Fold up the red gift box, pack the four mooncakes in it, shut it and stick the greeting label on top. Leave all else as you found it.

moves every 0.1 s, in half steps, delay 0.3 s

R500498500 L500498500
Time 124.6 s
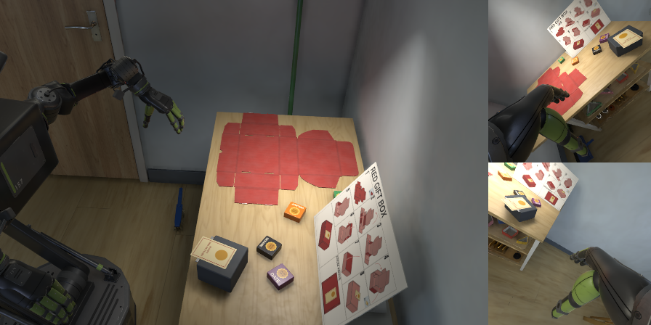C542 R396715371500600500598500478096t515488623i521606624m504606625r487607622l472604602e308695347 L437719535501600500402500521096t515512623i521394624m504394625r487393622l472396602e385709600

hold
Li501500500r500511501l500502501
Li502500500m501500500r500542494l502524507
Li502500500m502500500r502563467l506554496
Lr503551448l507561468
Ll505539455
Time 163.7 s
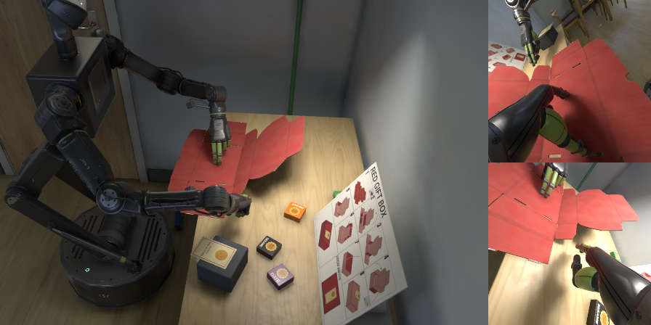C542 R498767474508600495548501588038t526584588i525635606m504639614r490538559l478537555e413729464 L480774568501600501486499599096t515512623i523394624m507390624r490460566l478461560e427743642

Lm495508503
hold
R500500500 Lm494509503
hold
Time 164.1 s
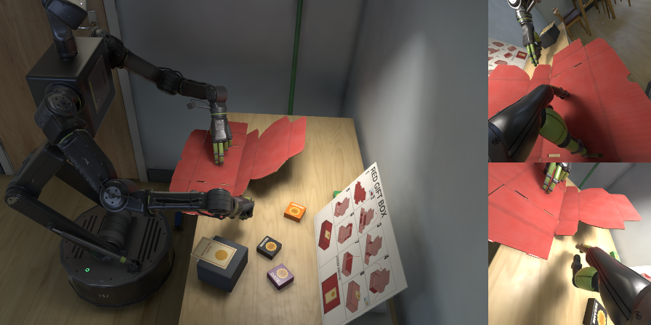C542 R500769473511599493546501589038t526584588i525635606m504639614r490538559l478537555e414728465 L481774568501600501485499599096t515512623i523394624m507390624r490460566l478461560e427742641

Lm494510503
R495508503501502498500 L501522511510496503500
R486524504503508497500 L501524511506496502500m494511503
R484528512504510495500 L501524511505496504500
R489522524502508494500 L501524511507496504500
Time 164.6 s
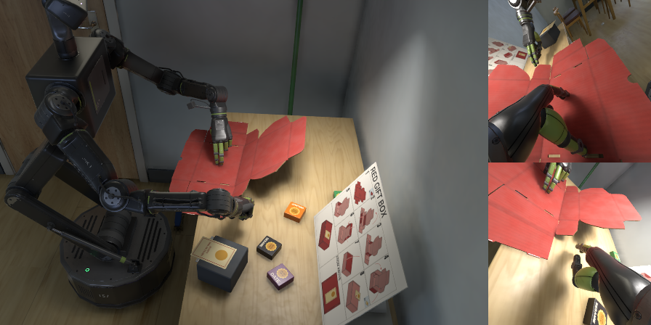C542 R500769473511599493546501589038t526584588i525635606m504639614r490538559l478537555e414728465 L481774568501600501485499599096t515512623i523394624m507391625r490460566l478461560e427742641

R498512537 Lm495512503
R504504545500502500500
R503496549501502502500
R496488545503500505500
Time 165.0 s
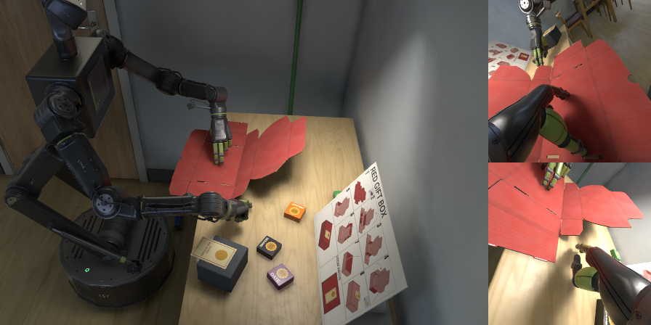C542 R497774477514599494551498586038t526584588i525635606m504639614r490538559l478537555e408734463 L480774568501600498485502599096t515513623i523394624m506392625r490460566l478461560e426743642

R482476534505500512500 Lt500499500m495513502
R468462526507502519500i501501499
R459454526505504518500i502503497
R457454534500506515500i502504496 Lm496513503
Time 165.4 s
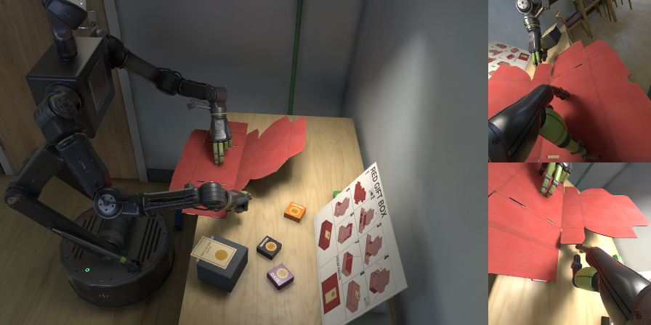C542 R496773486511599496552498585038t526584588i524635607m504639614r490538559l478537555e408736465 L481774568501600498485502599096t515513623i523394624m506392625r490460566l478461560e426743642

R462460546495508511500i502504496 Lm496514503
R474464557491510510500i502502497 Lt500498500
R486472565489514511500i501500499
R497480572489516511500i501497502 Lt501497500m496515503
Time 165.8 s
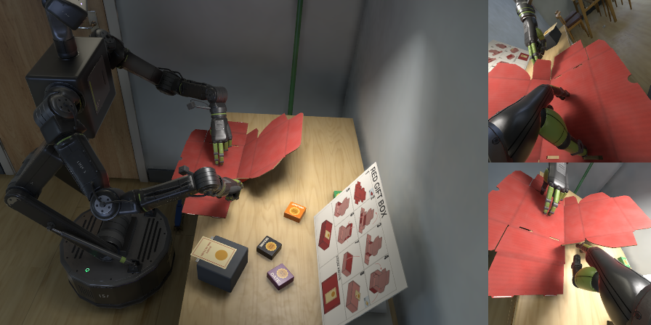C542 R486763494498600496556504583039t526584588i525638604m504639614r490538559l478537555e406735462 L481774568501600498485502599096t515513622i523394624m506392625r490460566l478461560e426743642

R507494572491518510500i500496505 Lt501496501
R518508569492520508500i499496504
R521520560494518507500i499496504 Lm496516503
R522522548495516505500i499500500m501503499
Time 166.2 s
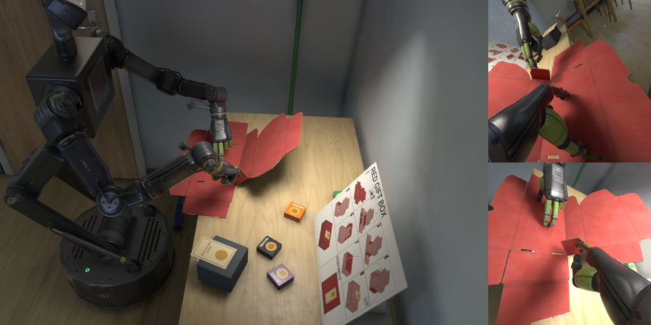C542 R485759508490599489565515574038t526584588i526635606m504639614r490538559l478537555e412735468 L481774568501600498485502599096t515511622i523394624m506392625r490460566l478461560e426743642

R514514525i500505496m502504498
R501500496500498500500i500505496m502504497 Lm497517503
R489486464503488497500i500503497m502502498
R479476436506480493500m500499500
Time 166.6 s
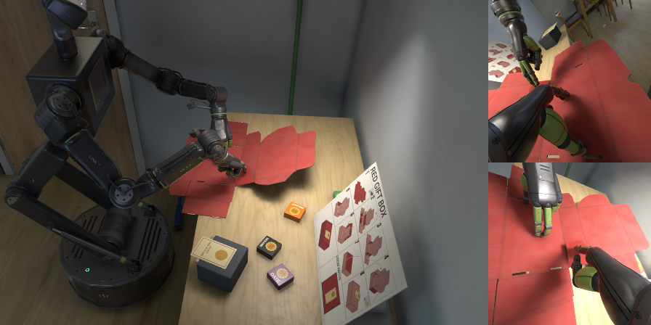C542 R488763518485598487573520566037t526584588i525632609m504640614r490538559l478537555e416736475 L481774568501600498485502599096t516511623i523394624m506392625r490460566l478461560e426743642

R483484420511478491500m499497502
R495504413513480489500i500503497m498497502 Lm497517503
R506516421514486487500
R508520436513492489500
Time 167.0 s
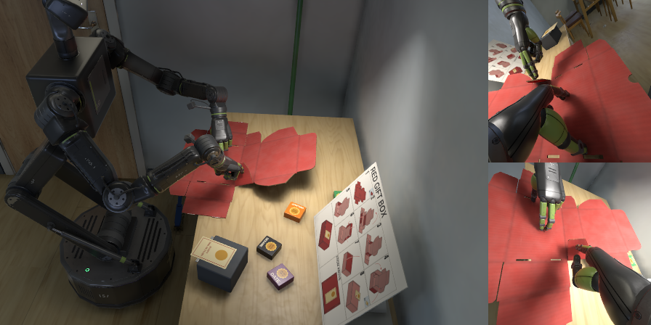C542 R485760508490599489566515574039t526584588i525634607m506641612r490538559l478537555e413735470 L481774568502600498484502599096t516510623i523394624m506393625r490460566l478461560e426743642

R507516460508496494500
R504506485502498499500 Lt499498500
hold
hold
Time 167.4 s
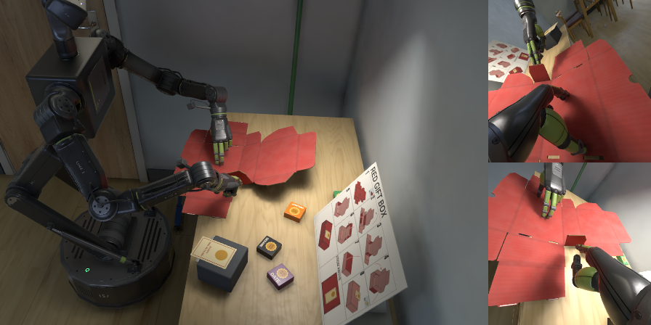C542 R487763492499600499559501581038t526584588i525635606m504639614r490538559l478537555e404735461 L481774568502600498484502599096t516510623i523394624m506394625r490460566l478461560e426743642

hold
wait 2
R501498504
hold
hold
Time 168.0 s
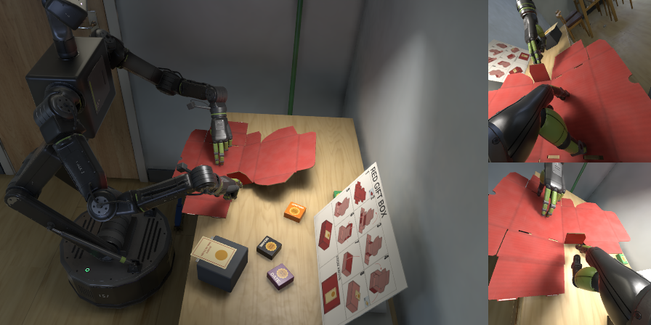C542 R487763491499600499559501581038t526584588i525635606m504639614r490538559l478537555e405735461 L481774568502600498484502599096t516509623i523394624m506393625r490460566l478461560e426743642

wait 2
Lm498517502
R487500501
R457500498500502500500
R424500495500504500500
R402500493500504500500
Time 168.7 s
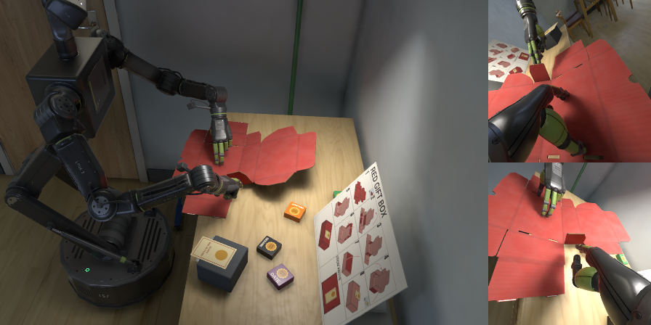C542 R487763492499600499559502581038t526584588i525635606m504639614r490538559l478537555e405735461 L481774568502600498484502599096t515509623i523394624m506393625r490460566l478461560e426743642

R390502492499506502500
R388502493499506502500
R391502495499504502500
R404502496499504502500e403442452
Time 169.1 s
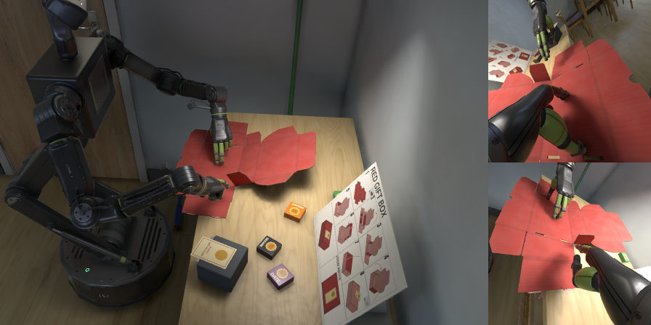C542 R472764491499600499561501579039t526584588i525636606m504639614r490538559l478537555e391737454 L481774568502600498484502599096t516510622i523394624m506394625r490460566l478461560e426743642

R416504497499504502500e411442463
R422510503504502499500e410486494
R425520510510500494500e401522520
R426530512515498490500
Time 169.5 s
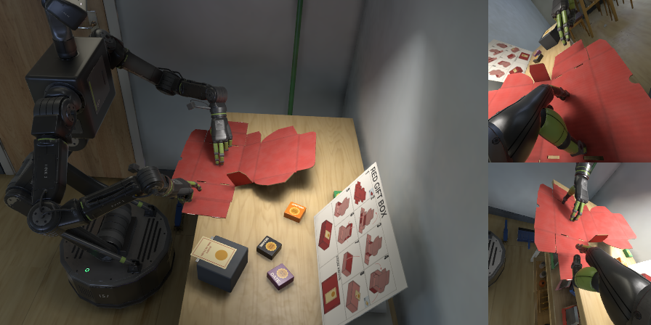C542 R448765489499600498564502577039t526584588i525636606m504639614r490538559l478537555e367729443 L481774568502600498484502599096t515509622i523394624m506394625r490460566l478461560e426743642

R422546520521496485500
R419562529529494479500
R434574536530494475500
R456584538529496477500
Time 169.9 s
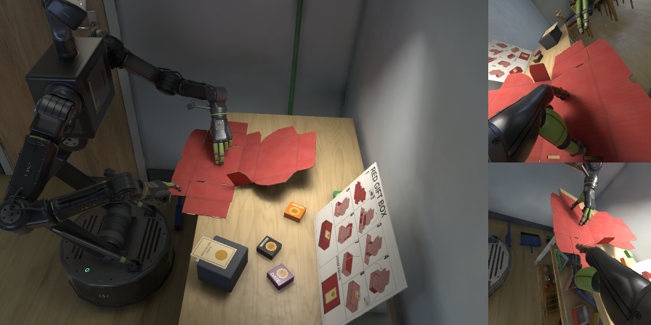C542 R430770492506599508563490577039t526584588i525636606m504639614r490538559l478537555e338733450 L481774568502600498484502599096t515509622i523394624m506394625r490460566l478461560e426743642

R482590541526498480500
R508586546523498484500 L501524513509498505500t501499500
R530562554516498488500
R545534560508500494500
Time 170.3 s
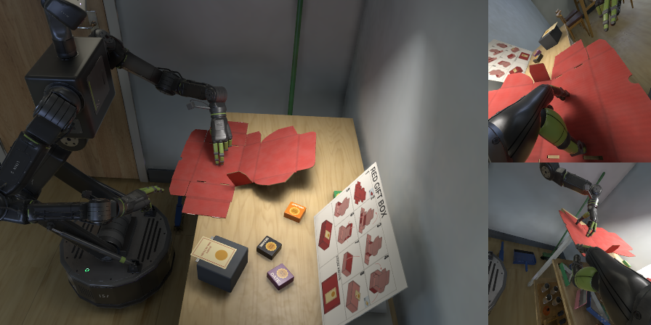C542 R418784500521593529556464575039t526584588i525636606m504639614r490538559l478537555e322740465 L481774568502600498484502599096t515509623i523394624m506394625r490460566l478461560e426743642

R552508560 Lt502499501
R553490556 Lm499516502
R540468542498498501500
R524450525495498503500
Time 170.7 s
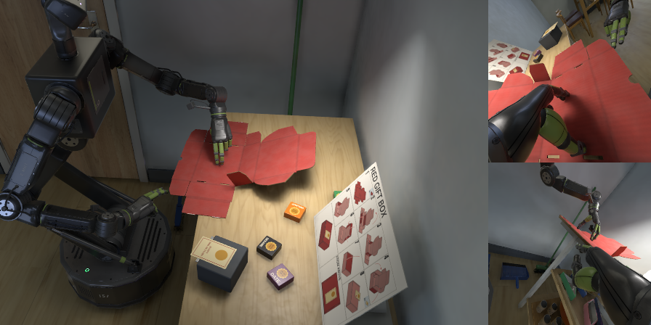C542 R423798511530586541552450569039t526584588i525636606m504639614r490538559l478537555e326752477 L481774568502600498484502599096t515509622i523394624m506394625r490460566l478461560e426743642

R513438514492500506500m499501499
R509432513489502509500m499503498e513492475 Lt501500500
R508428517487506511500m499508494 Lt501499500m499511503
R511426522484510514500m500512491 Lm500508503
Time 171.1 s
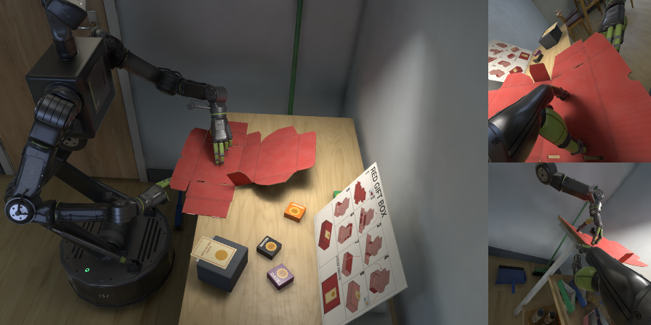C542 R431791520528588538552453571038t526584588i525636606m504637616r490538559l478537555e334754474 L481774568502600498484502599096t516509623i523394624m505397625r490460566l478461560e426743642

R519428522481510515500 Lm500505503
R530434521478510519500m501512491e596522490 Lt499502500m501502502
R544444514475508522500m499509492e630522495 Lt499504500m501501502
R554450509473506523500m497506494e654510498 Lm501499502
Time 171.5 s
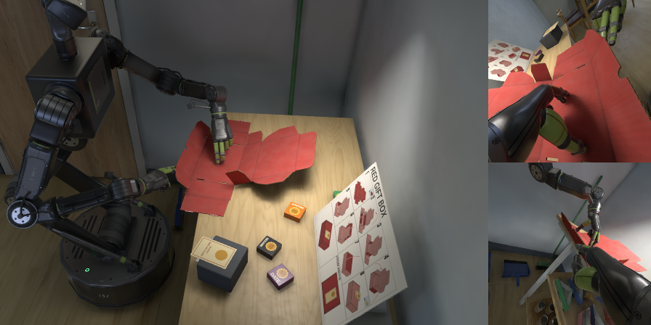C542 R432776524520594526560467573038t526584588i525636605m505638615r490538559l478537555e342754469 L481774568502600498483502599095t516508623i523394624m505402626r490460566l478461560e426743642

R562462503472504525500m493504495e659496505 Lm501498502
R563476499472502525500m490502497 Lm501497502
R555488497477502523500m490498500 Lm501495501
R545500494483502518500m490496503 Lm501494501
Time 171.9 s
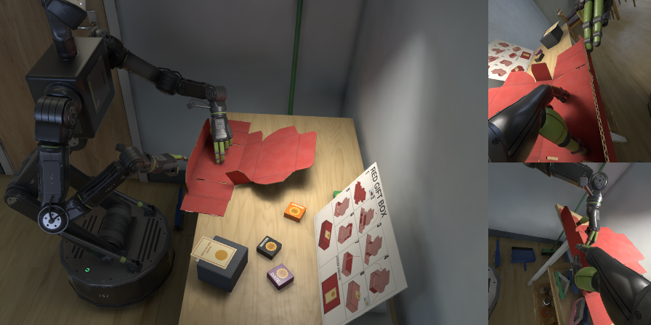C542 R440765525505600506567492574040t526584588i525636605m508643612r490538559l478537555e373757469 L481774569503600498483503598096t515512623i523394624m506401626r490460566l478461560e426743642

R523504492t500500501m490494505 Lm501496501
R498508485497502503500m490495505 Lm500495501
R475508472505502495500m490495505 Lm499494501
R456508458511500491500m490494505 Lt504502499m499494500
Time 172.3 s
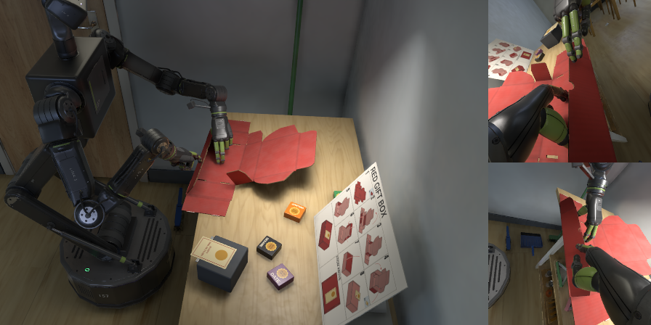C542 R449762524493599492567510574039t526584588i525636605m507640612r490538559l478537555e389754471 L482774569503600498483503598096t513511623i523394624m507398626r490460566l478461560e426743642

R448512448513498489500m494496502 Lm499493500
R449516444515498490500t500500499m500501498e380490468 Lt502501500
R456524442513498489500m506505495e379488481 Lt503501500m500493500
R460530441511498491500m510505495e388486492 Lt501500500m500494501
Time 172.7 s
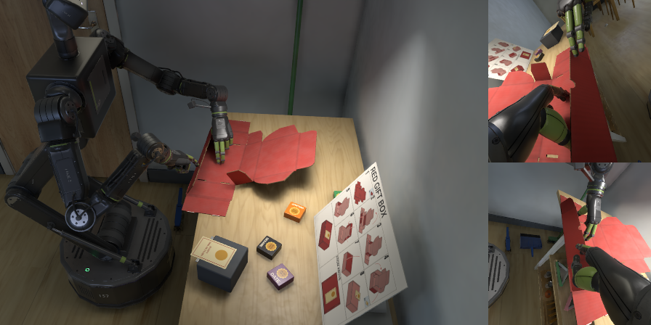C542 R442763519499600498565502576037t526584589i525636605m499636618r490538559l478537555e373753463 L481774569502600498483502598096t516512623i523394624m506396626r490460566l478461560e426743642

R468534445510500493500m510506494
R476534454508502494500m504503498
R499516466502500499500m498500501
R526494480495498505500m495498503
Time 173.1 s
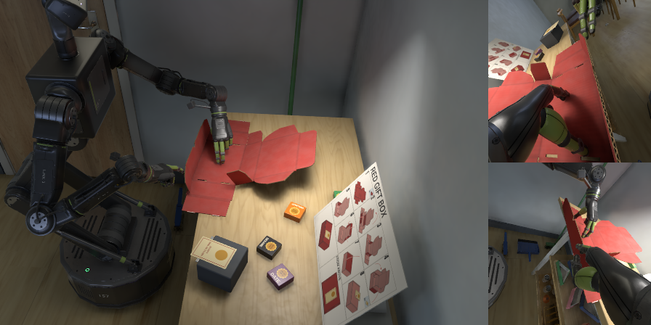C542 R434767508507600508563490577039t526584588i525636605m504639614r490538559l478537555e353751461 L481774569502600498483502598096t517513623i523394624m506394625r490460566l478461560e426744642

R550476493489494509500 Lt499499500m501494500
R564468501486492513500 Lt498499500
R568468509484488514500m498499500e626482479
R568470517482486514500m497500499e628486496 Lt500500501
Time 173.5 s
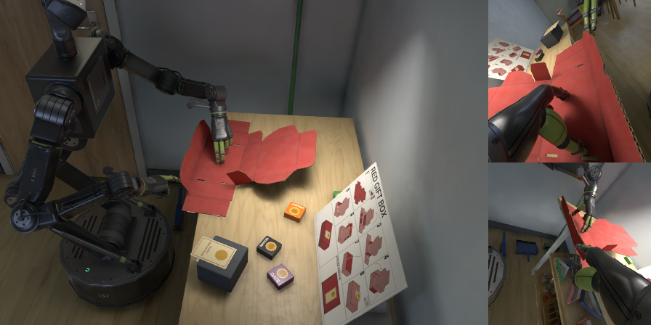C542 R433770501508599510563487577039t526584588i525636605m506640613r490538559l478537555e347749460 L481774569502600498482502598096t517513622i523394624m506394626r490460566l478461560e426744643

R562472530482486512500m496502498e623488514 Lt500500501m500493499
R555476542482484512500m497504497
R537480554481482509500i501503497m500503498 Lt499500500
R518484563481484509500i501504495m502500500
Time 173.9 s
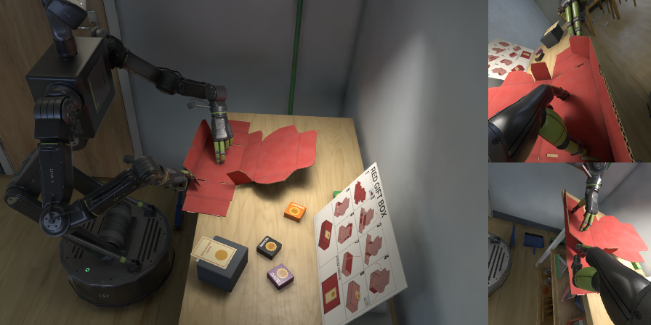C542 R448763503496600496556506583038t526584588i525636605m503637615r490538559l478537555e380745456 L481774569502600498482503598096t516513623i523394624m507394626r490460566l478461560e426744643

R501492565483486510500m503499501e567490533 Lt499500500m500492500
R490498557483490508500i501504495e550484520
Ri502504495m501499501e524484503
R498500499502500501500
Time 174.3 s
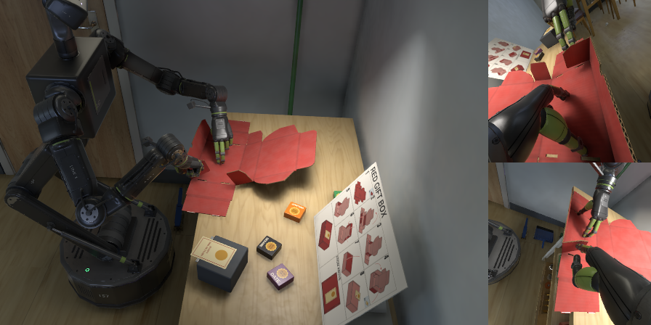C542 R454759512490598482546521586040t526584588i525636605m502641612r490538559l478537555e396743462 L481774569502600498482502598096t516512623i523394624m507394625r490460566l478461560e426743642

R502500463512506495500e465490463
R504500435517512490500i501504495
R487506420520514489500 Lm499492501
R468514420522516489500i500503497
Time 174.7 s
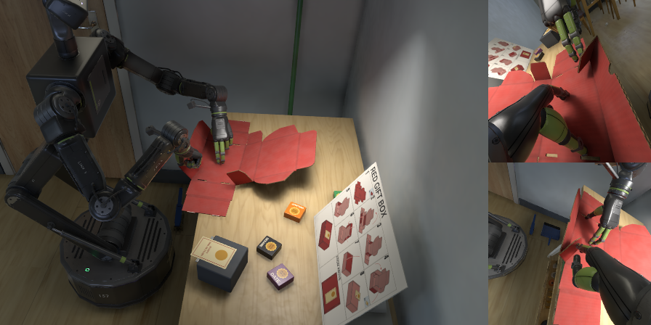C542 R453759519488596475541528587039t526584588i526637604m504640614r490538559l478537555e402740464 L481774570502600498482502598096t516512623i523394624m507394625r490460566l478461560e426743642

R463516438517514490500i499501499 Lt499500500
R471512456510510494500i499499501
R486508477i499497503
R498504493500502500500i500496503
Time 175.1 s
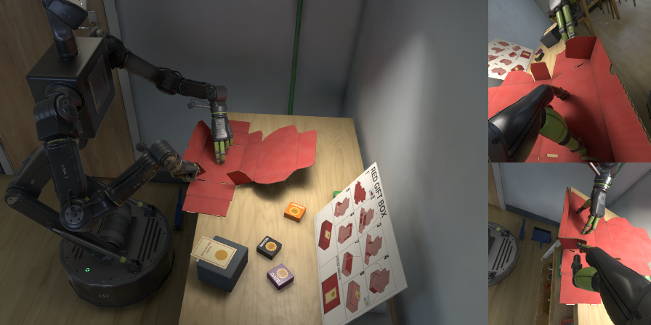C542 R450761504494599490552512585040t526584588i526639603m504639614r490538559l478537555e383737451 L481774569502600498482502598096t515512623i523394624m507394626r490460566l478461560e426743643

R502500499500500500500 Lt499501500
Rt500500501i500499501 Lm500491499
hold
hold
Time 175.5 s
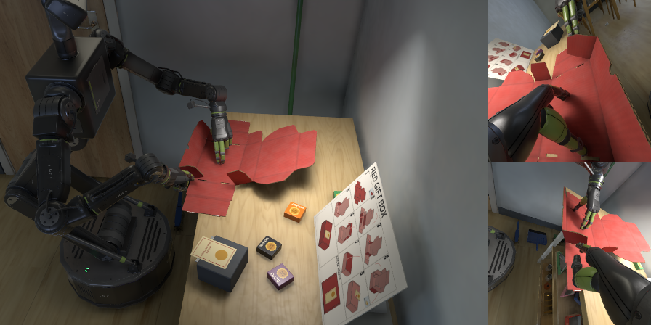C542 R445762499496600495556506583039t526584588i525636605m504639614r490538559l478537555e373734447 L481774570502600498482502598096t515512623i523394624m506394626r490460566l478461560e426744643

hold
R502502499t500500499
Lt501500500m500493499
hold
R502500499 Lt501499500m500495500
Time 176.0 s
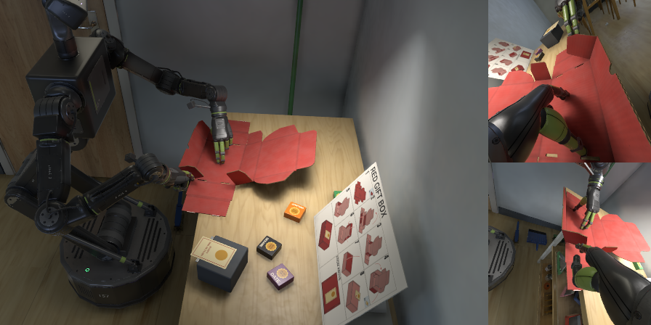C542 R445762499496600495556506583039t526584589i525635606m504639614r490538559l478537555e373734447 L481774570502600498482502598096t514513623i523394624m506392625r490460566l478461560e426744643

hold
Lm500497500
R502498509 Lm500497501
R506494524500502500500 Lm500498501
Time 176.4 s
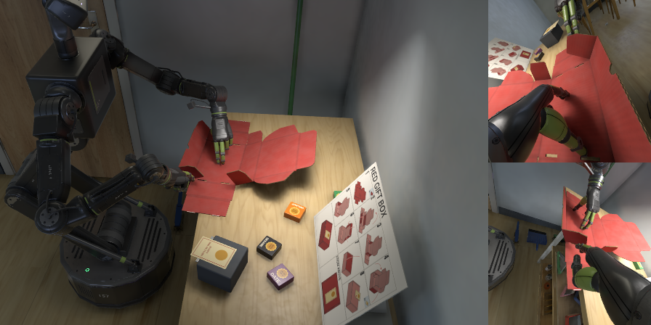C542 R446763498496600495556506583038t526584588i525635606m504639614r490538559l478537555e373734447 L481774569502600498482502598096t515513622i523394624m506391624r490460566l478461560e426743642

R514490539498500501500 Lm500499501
R526486547493496504500 Lt501498500m500499501
R532484550490492507500
R530486556485488508500 Lt501499500m500500502
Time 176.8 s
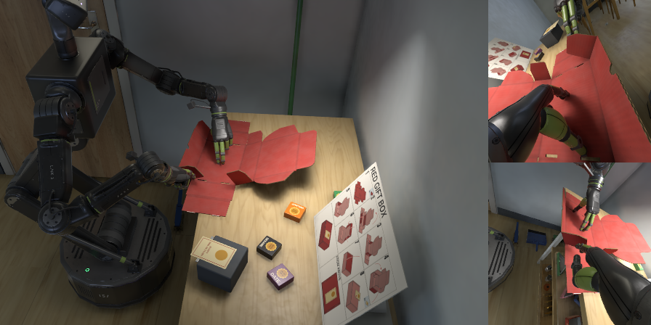C542 R447761503496600494556507583038t526584588i525635606m504639614r490538559l478537555e377736449 L481774569502600498482502598096t515513622i523394624m506391624r490460566l478461560e426743642

R521492560483484510500 Lt500501499
R504500561483486510500i500501499 Lt500504498m500501502
R490508557485490508500i500502497 Lt500503499
R483510545488494505500i500503496 Lt500500501
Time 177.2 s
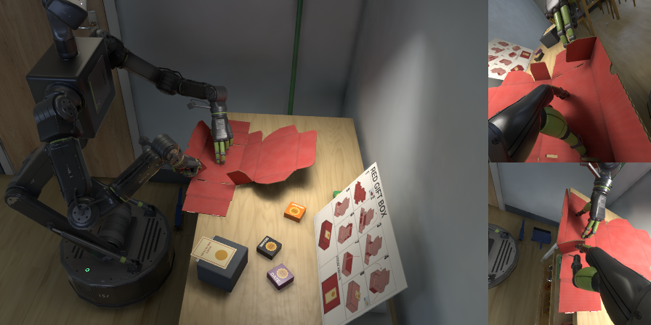C542 R452759513491598484549518585038t526584588i525635606m504639614r490538559l478537555e391738455 L482774569502600498483502598096t515512622i523394624m506391625r490460566l478461560e426744642

R488506520 Lt500498502m499502502
R499498489502502499500i501501499 Lt500497502
R507494460511506497500i502496505e468500474 Lm499503502
R510492436517510492500i502496505
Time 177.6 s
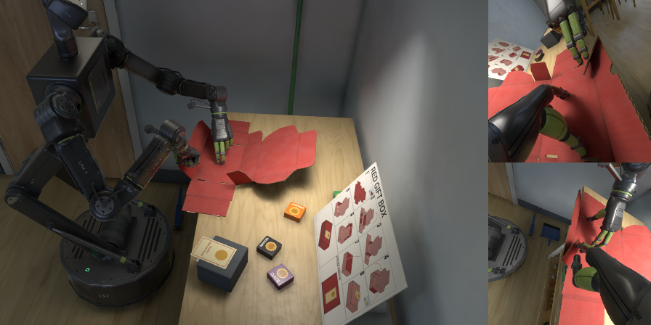C542 R450761523487596473543529586039t526584588i524637603m504639614r490538559l478537555e403740464 L482774569502600498483503598096t515514622i523394624m507391625r490460566l478461560e426744642

R501496423520512489500i502496504 Lt500497501m500504502
R478506421520514489500i500498502
R464514434515514490500i499501499 Lt500496501m500504502
R468514452510512493500
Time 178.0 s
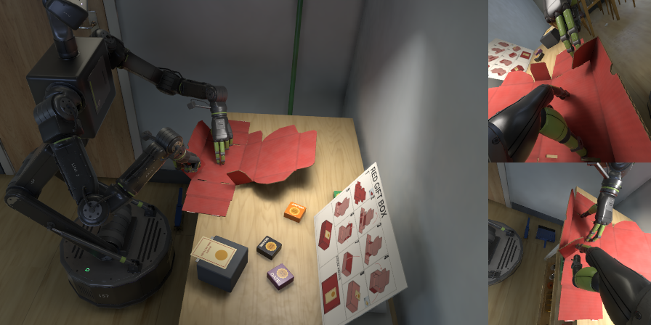C542 R451759514490598483549519585038t526584588i526634607m504639614r490538559l478537555e397739459 L481774569502600498483503598096t515514622i523394624m506392625r490460566l478461560e426744642

R479510471507508496500i499502498 Lm500504502
R491504489i500504497
Lt501498500m500505502
Ri500502498 Lt501500499
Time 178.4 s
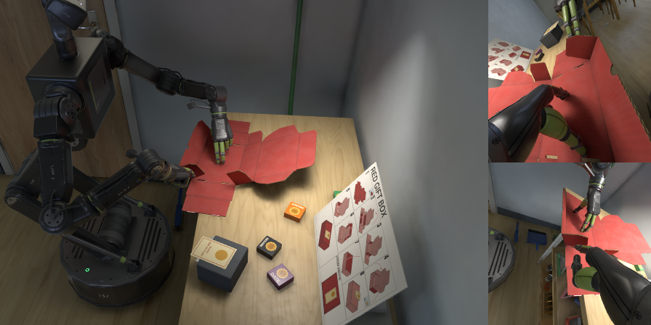C542 R445762501496600495557506582037t526584588i525633608m504639614r490538559l478537555e375735447 L481774569502600498483502598096t515512622i523394624m506392625r490460566l478461560e426744642

R502500501i500499501 Lt500503499m500505503
Lt500504499
Lt500502500
R497502495500502500500 Lt500499501m501505502
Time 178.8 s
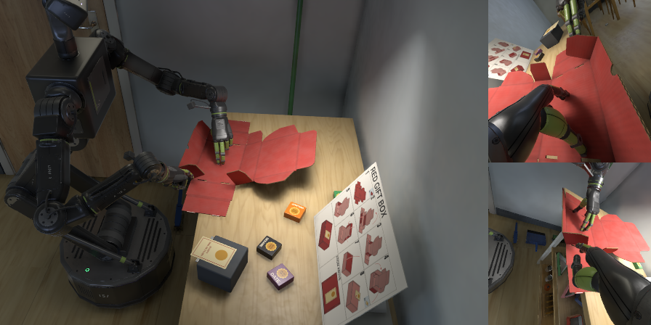C542 R444762501497600496558506582039t526584588i525637605m504639614r490538559l478537555e372734446 L481774569502600498483503598096t515512622i523394624m506393625r490460566l478461560e426744642

R482510476505508495500e448470477 Lt500498502
R469516462511512489500e409464477
R462518456516516486500e393498503 Lt500498501
R460522451516518486500e386540537
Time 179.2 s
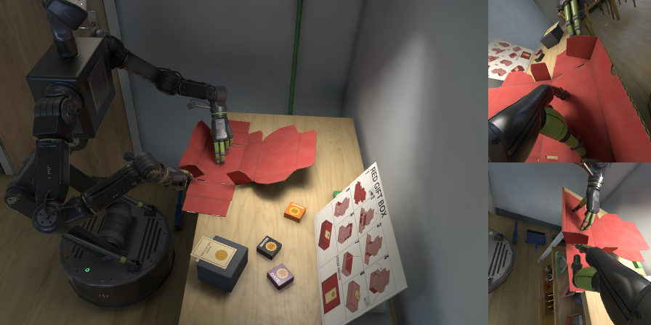C542 R443763499498600497560503580038t526584588i525635606m504639614r490538559l478537555e367731444 L482774569502600497483503598096t515514622i523394624m507393625r490460566l478461560e426744642

R454528448514518487500e385548555 Lm500505502
R456538457514522485500 Lt500497501
R459560474517526482500
R466582495516528480500 Lt501497501m501506502
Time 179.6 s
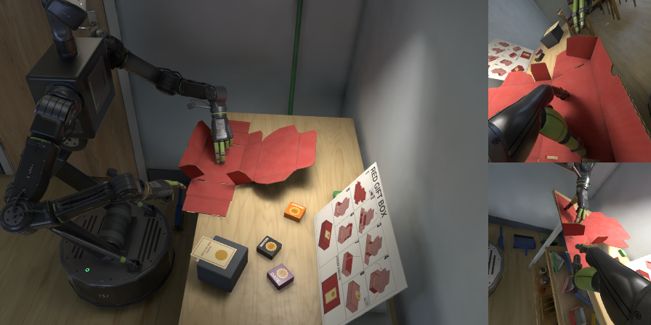C542 R434768489510599510568486572038t526584588i525635606m504639614r490538559l478537555e343736450 L481774569502600498482503598096t515513622i523394624m506393625r490460566l478461560e426744642

R477594516514530481500
R494590529513528483500 Lm501506502
R515570527510522486500
R536544520507514490500 Lt501498500
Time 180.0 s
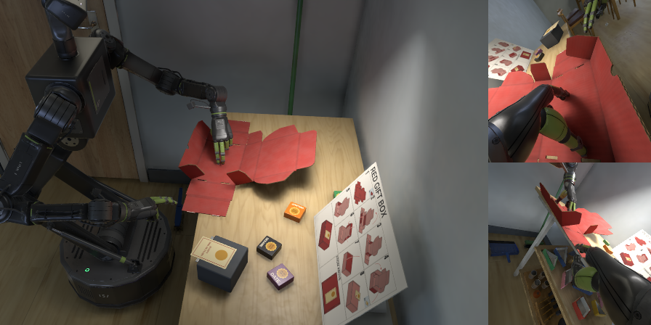C542 R428781486526595518577469556038t526584588i525635606m504639614r490538559l478537555e326743465 L481774569502600498482502598096t515512623i523394624m506393625r490460566l478461560e426744642

R553518511504508493500 Lm501507502
R555494503501502496500
R542472497501496498500 Lt501499500
R532456490501486498500 Lt500502499m501507502
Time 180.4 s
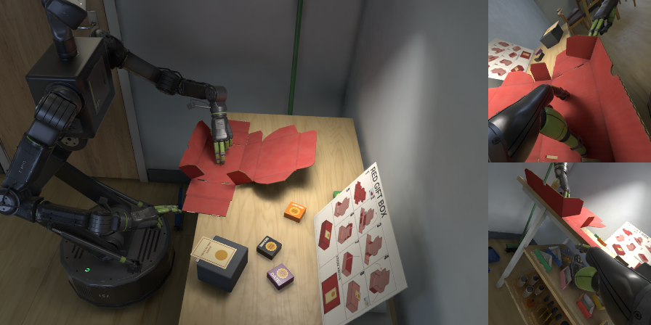C542 R433794492537590521580457542038t526584588i525635606m504639614r490538559l478537555e323752482 L481774569502600498482502598096t515512623i523394624m506393625r490460566l478461560e426743642

R530444483500476500500 Lt500504498
R536440481499466502500m499501499 Lt500504498
R546442484499458502500m499502499 Lt500502500
R557446489500454500500 Lt500499502
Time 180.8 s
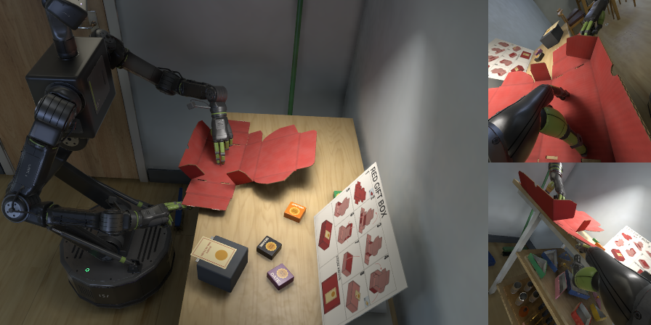C542 R442788490538590523577456547038t526584588i525635606m504639614r490538559l478537555e331755477 L481774569502600498483503598096t515512622i523394624m506393625r490460566l478461560e426743642

R566452496500456500500i500503497 Lt500498502
R567456506500460500500i499504495m501499500 Lt500498501
R562460517498464501500 Lt500497501
R552464531495472503500i499504495m501499501
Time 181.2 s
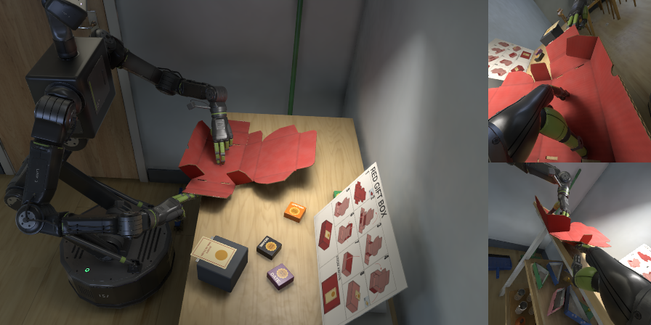C542 R452776487528590533559457569038t526584588i525633608m503641613r490538559l478537555e349750461 L481774569502600498482503598096t515514622i523394624m506394625r490460566l478461560e426744642

R540470542493480504500i499504497
R530478554488484505500i499497503 Lt499497501
R524486561486490506500i501496505
R520492564483494508500i502496505 Lt500497501
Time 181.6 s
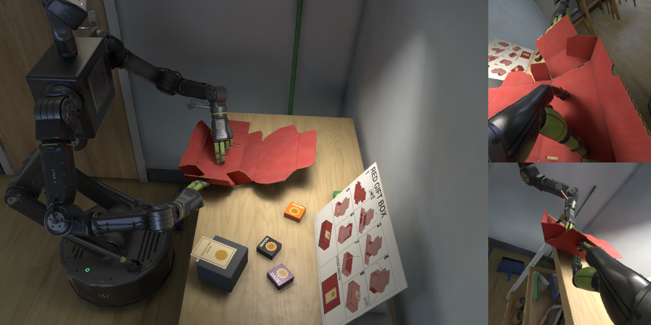C542 R464767492517592535540461583040t526584588i524637603m504640614r490538559l478537555e376746456 L482774569502600498483502598096t515514622i523394624m506394625r490460566l478461560e426744642

R515496564479496509500m500501499 Lt500497501
R511502563477498508500i501501499 Lt500497501
R509506557476500510500i500502498m498495503
R504508537481500509500m497491506 Lt500497500
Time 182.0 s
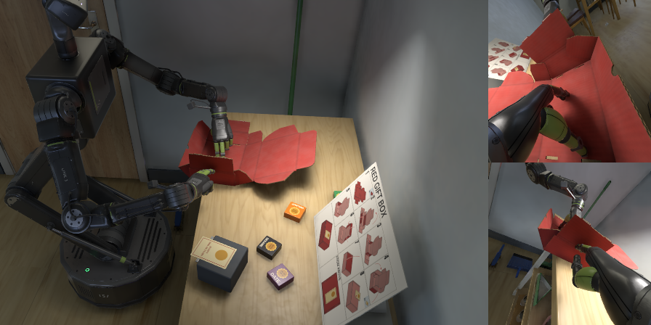C542 R468765505510597524536474590039t526584588i525633608m505644611r490538559l478537555e387744459 L482774569502600498482502598096t515513623i523394624m506394625r490460566l478461560e426743642

R500508508m496488509 Lm501507503
R491510479500504500500m496488509
R484514452507508498500 Lt500499500
R475522435509512498500t500500501 Lt499503499
